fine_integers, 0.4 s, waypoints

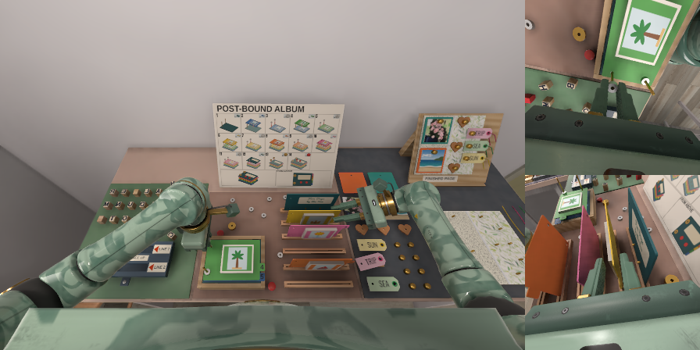R 390 -222 878, 1 87 -50, 100 0 3, 25. L 307 150 899, -1 1 -100, -100 0 1, 14. Base. Head 0 54. Camera 107 0 1473, 58 0 -81, 0 -100 0
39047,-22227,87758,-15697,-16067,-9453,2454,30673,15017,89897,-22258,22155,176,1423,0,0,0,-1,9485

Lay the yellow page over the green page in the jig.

39067,-20759,86878,-15719,-16074,-9453,2454,30644,15035,89570,-22257,22148,153,6,-3,-1,0,25,9474
